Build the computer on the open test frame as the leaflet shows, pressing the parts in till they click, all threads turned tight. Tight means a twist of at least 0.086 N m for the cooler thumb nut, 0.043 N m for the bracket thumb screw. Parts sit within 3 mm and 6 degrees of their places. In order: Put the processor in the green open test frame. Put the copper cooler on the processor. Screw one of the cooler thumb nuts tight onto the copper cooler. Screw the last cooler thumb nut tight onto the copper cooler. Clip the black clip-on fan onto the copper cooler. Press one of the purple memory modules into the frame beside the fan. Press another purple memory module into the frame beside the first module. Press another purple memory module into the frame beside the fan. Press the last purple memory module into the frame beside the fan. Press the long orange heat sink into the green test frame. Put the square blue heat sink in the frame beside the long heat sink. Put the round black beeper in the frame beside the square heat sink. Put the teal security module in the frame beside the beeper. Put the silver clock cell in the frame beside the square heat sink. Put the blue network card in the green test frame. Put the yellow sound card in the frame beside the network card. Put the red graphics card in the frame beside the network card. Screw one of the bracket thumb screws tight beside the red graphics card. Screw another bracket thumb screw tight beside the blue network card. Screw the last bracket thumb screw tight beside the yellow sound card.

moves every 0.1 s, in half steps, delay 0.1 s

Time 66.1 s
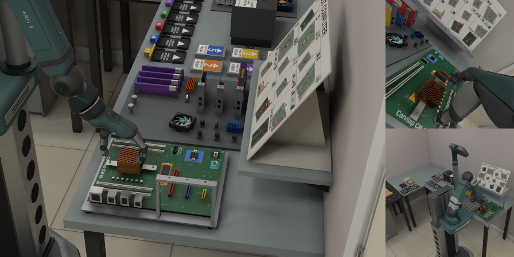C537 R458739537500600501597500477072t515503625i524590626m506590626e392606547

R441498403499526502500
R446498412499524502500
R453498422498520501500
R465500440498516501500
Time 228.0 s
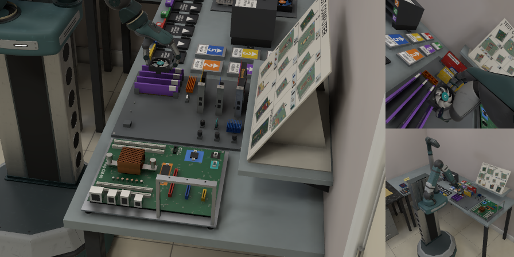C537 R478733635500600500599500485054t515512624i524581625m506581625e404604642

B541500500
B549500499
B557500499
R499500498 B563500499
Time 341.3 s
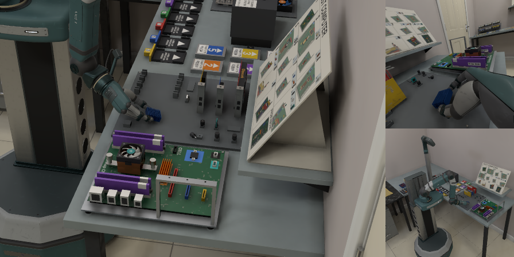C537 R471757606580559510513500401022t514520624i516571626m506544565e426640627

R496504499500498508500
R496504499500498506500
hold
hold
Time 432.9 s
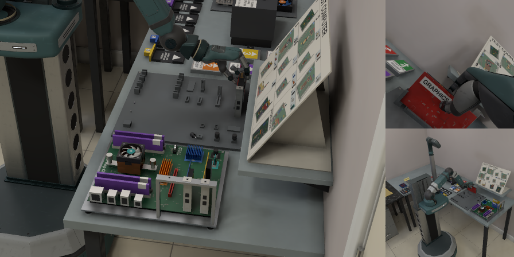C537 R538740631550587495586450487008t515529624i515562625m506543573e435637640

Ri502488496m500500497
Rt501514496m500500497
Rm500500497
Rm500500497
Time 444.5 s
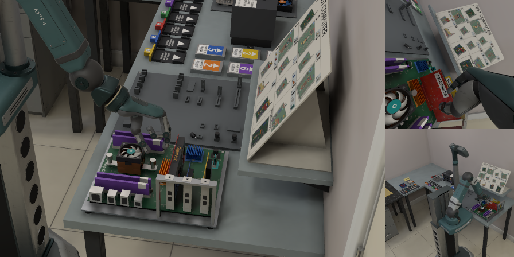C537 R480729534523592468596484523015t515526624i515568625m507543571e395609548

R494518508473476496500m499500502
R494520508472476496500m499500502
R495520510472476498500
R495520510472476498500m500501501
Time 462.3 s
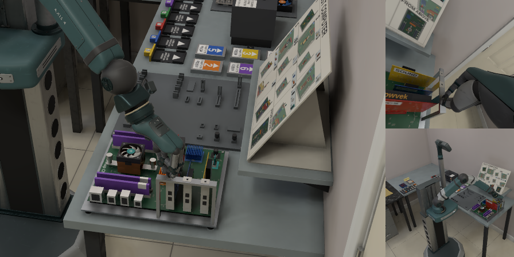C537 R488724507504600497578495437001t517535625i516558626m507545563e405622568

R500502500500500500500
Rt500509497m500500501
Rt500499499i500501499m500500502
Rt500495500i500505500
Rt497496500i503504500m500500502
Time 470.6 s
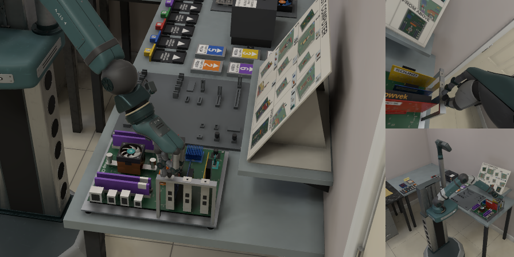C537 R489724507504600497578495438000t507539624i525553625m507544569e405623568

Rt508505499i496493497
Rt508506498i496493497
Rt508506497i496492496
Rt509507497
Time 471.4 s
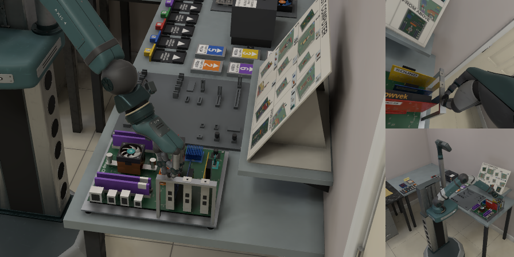C537 R488724507504600497578495438001t514535625i516557625m507544571e405623568

Rt502497500i500503500
Rt501495500i500504500
Rt498497500i501503500
Rt493499500i506501500
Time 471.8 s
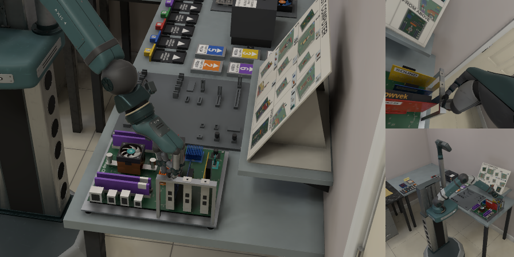C537 R489724507504600497578495438007t516531625i516561625m507544571e405623568

Rt489503500i510497500
Rt489506500i510495500
Rt494507499i505494499
Rt502508499i499492499
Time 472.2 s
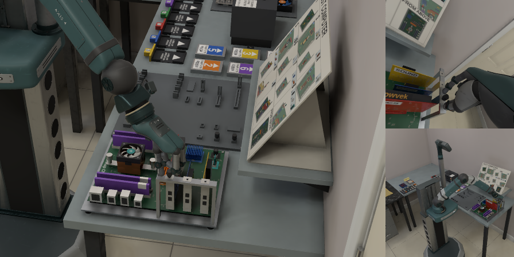C537 R489724507504600497578495438002t504534625i527558626m507544571e405623568

Rt508510499i495490498
Rt509509498i495490497
Rt508505499i496493497
Ri497494497
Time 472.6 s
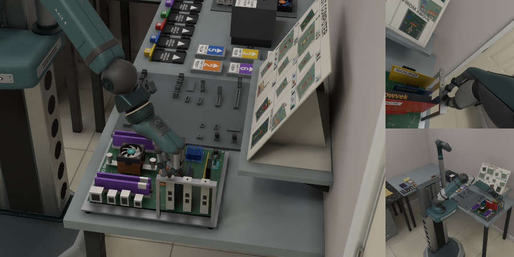C537 R489724507504600497578495438000t507539624i524554626m507544571e405623568

Rt509505499i497493497
Rt509506498i496493497
Rt509507498
Rt509508497i496492496
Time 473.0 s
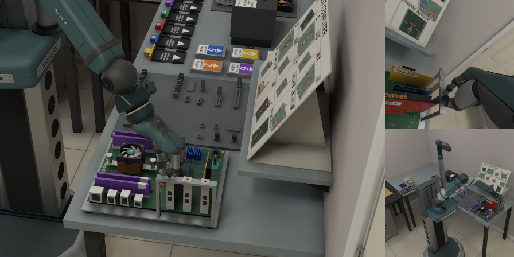C537 R489724507504600497578495438000t509537624i521556626m507544571e405623568

Rt509509497
Ri498490496
Ri500490497
Rt503498500i499502500
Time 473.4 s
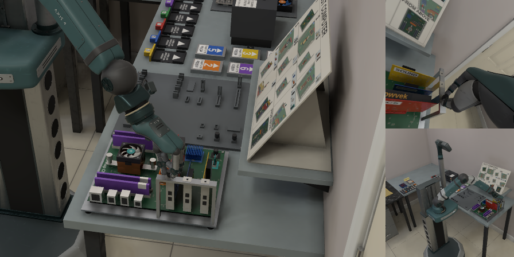C537 R488724506504600497578495438000t514535625i516557625m507544571e405623568

Rt502495500i500505500
Rt500495500
Rt496497500i504502500
Rt491501500i509498500
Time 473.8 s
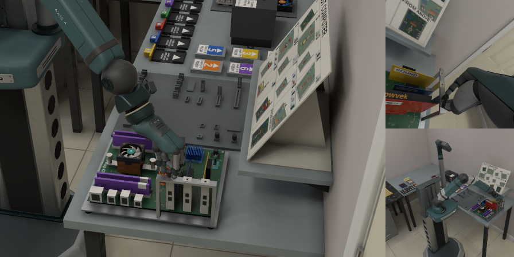C537 R489724507504600497578495438007t514531625i517562625m507544571e405623568

Rt489505500i511495500
Rt492507500i507494500
Rt498508499i501493499
Rt505509499i496491498
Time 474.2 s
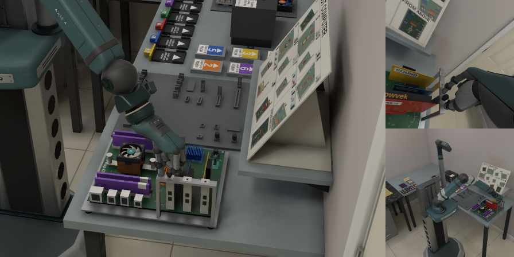C537 R489724507504600497578495438000t504535625i527557626m507544571e405623568

Rt509510498i495490497
Rt509505500i496493498
Rt509505499
Ri497493497
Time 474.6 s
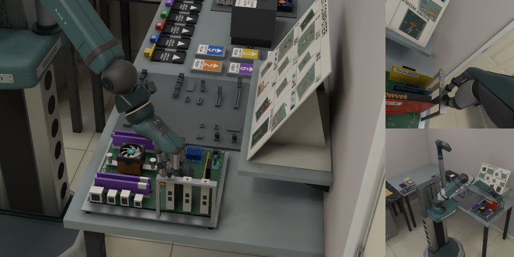C537 R489724507504600497578495438000t507539625i524554626m507544571e405623568

Ri496493497
Rt509506497i496492496
Ri496492496
Rt509508497i497491496
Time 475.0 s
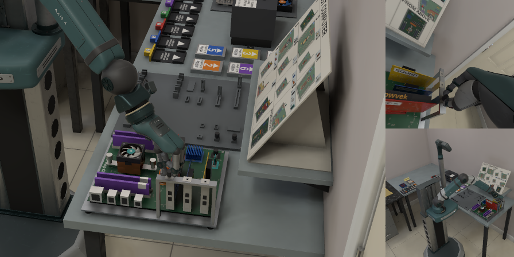C537 R489724507504600497578495438000t511537624i520557626m507544571e405623568

hold
Rt507510497i499490497
Rt503499500i498501500
Rt503496500i499504500
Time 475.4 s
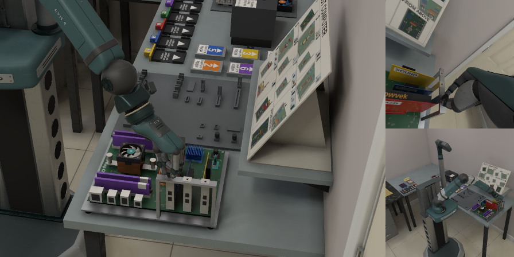C537 R488724506504600497578495438000t513535624i516557626m507544571e405623568

Rt502495500i499504500
Rt499497500i503503500
Rt493500500i507500500
Rt489504500i510497500
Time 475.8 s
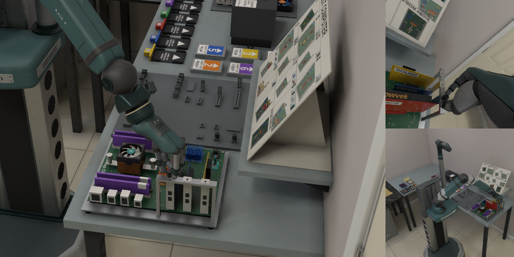C537 R489724507504600497578495438007t513531625i519561626m507544571e405623568

Rt489506500i509495500
Rt495507499i504494499
Rt503508499i498492498
Rt508510498i495490497
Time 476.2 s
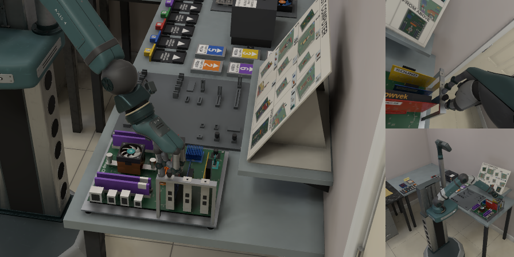C537 R489724507504600497578495438000t504538624i526555625m507544571e405623568

Rt510506500
Ri497493498
Rt509505499i497493498
Ri496493497
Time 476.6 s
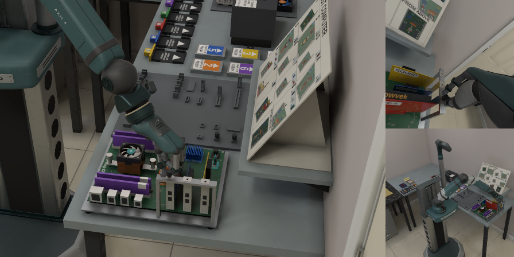C537 R489724507504600497578495438000t507539625i524555626m507544571e405623568

Rt508506498
Rt508507497i496492496
Rt509508497
Ri497491496
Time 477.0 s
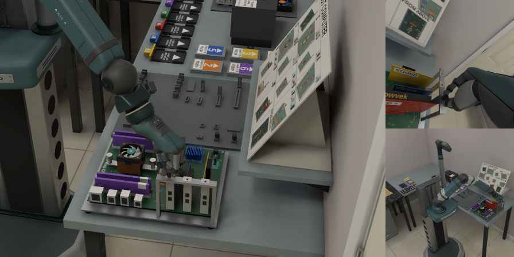C537 R489724507504600497578495438000t510537624i519557626m507544571e405623568

Rt508509497
Rt504499500i498500500
Rt503497500i499503500
Rt503495500i500505500
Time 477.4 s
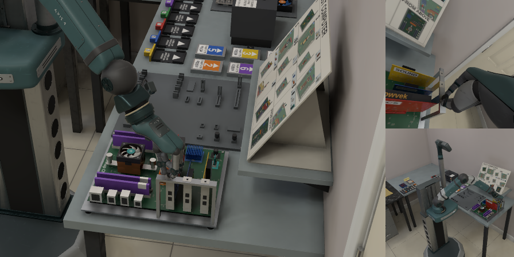C537 R488724506504600497578495438002t514534625i516558626m507544571e405623568

Rt500496500i501503500
Rt494498500i505501500
Rt490502500i509498500
Rt489506500i510495500
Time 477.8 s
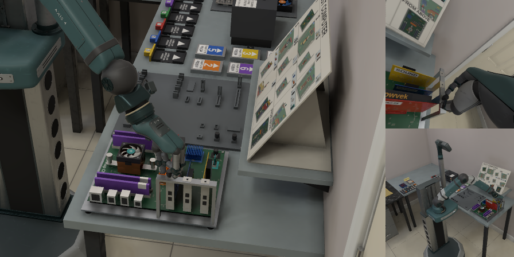C537 R489724507504600497578495438007t512530625i519561626m507544571e405623568

Rt494507500i507494500
Rt500508499i501493499
Rt507510499i496490498
Rt508510498i494490497
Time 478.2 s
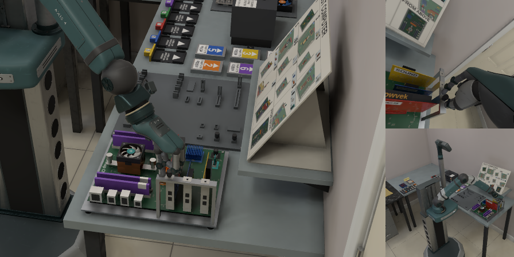C537 R489724507504600497578495438000t505539624i527554625m507544571e405623568

Rt509505499i496493497
hold
Ri497493497
Rt509506498i496493497
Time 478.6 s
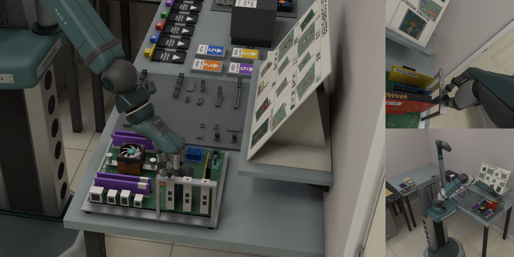C537 R489724507504600497578495438000t508539624i524554625m507544571e405623568

Ri496492497
Rt509507497i496492496
Ri497491496
Rt508510497
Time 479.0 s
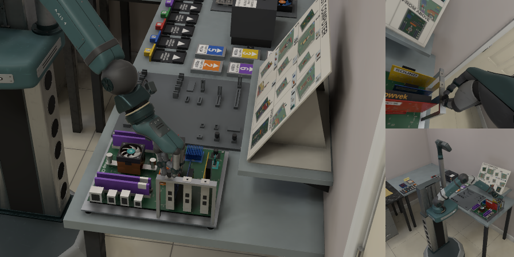C537 R489724507504600497578495438000t512536624i519557626m507544571e405623568

hold
Rt502499500i498501500
Rt502496500i499504500
Rt501495500i499504500
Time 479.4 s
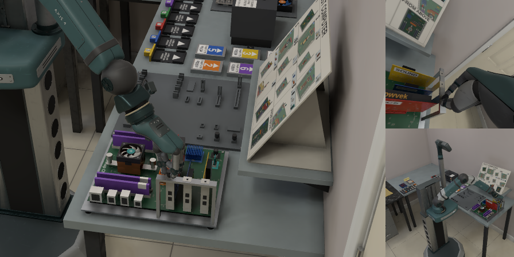C537 R488724507504600497578495438003t515533625i516559626m507544571e405623568

Rt497497500i503503500
Rt492501500i508500500
Rt489505500i511496500
Rt490506500i509494500
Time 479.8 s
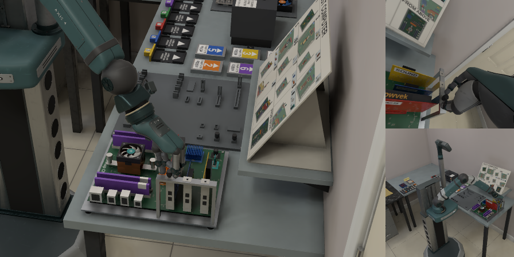C537 R489724507504600497578495438006t510531625i522561626m507544571e405623568

Rt497507499i503493499
Rt504509499i497491498
Rt509510498i494490497
Rt509506499i495493498
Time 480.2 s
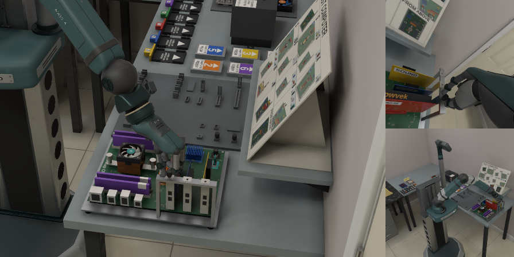C537 R489724507504600497578495438000t506540624i526553625m507544571e405623568

hold
Rt508505499i497493497
Rt508506498i497493497
Rt508507498i496492497
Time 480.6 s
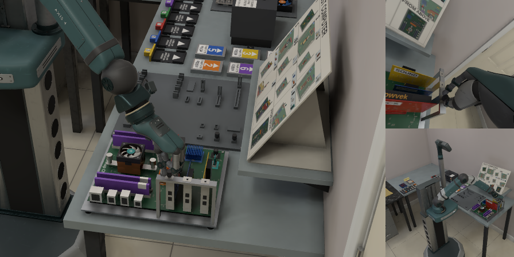C537 R489724507504600497578495438000t508538625i523555626m507544571e405623568

Rt509508497i496492496
hold
Rt509510496i498491496
hold
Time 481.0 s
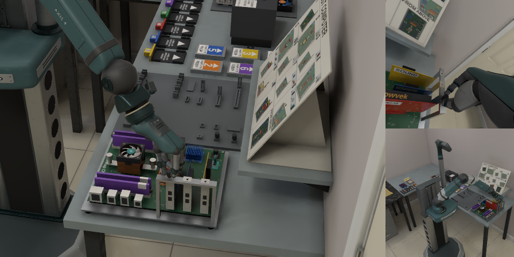C537 R488724506504600497578495438000t512536625i518557626m507544571e405623568

Rt503499500i498500500
Rt502496500i499503500
Rt501495500i499505500
Rt499497500i502503500
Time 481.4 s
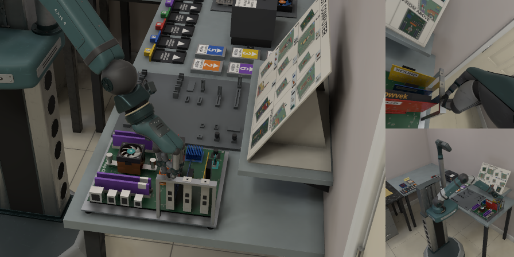C537 R489724507504600497578495438005t516532624i516560625m507544571e405623568

Rt493499500i506501500
Rt490503500i510497500
Rt489506500i510495500
Rt494507500i505494500
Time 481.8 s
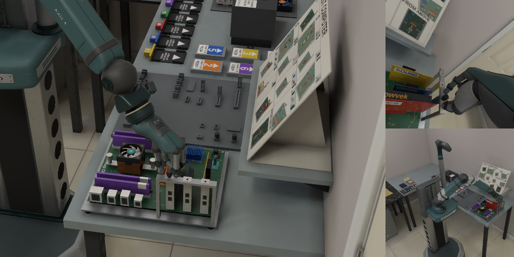C537 R489724507504600497578495438005t508532625i524560626m507544571e405623568

Rt501508499i499492498
Rt507510498i495490497
Rt509510498i495490497
Rt508505500i496493498
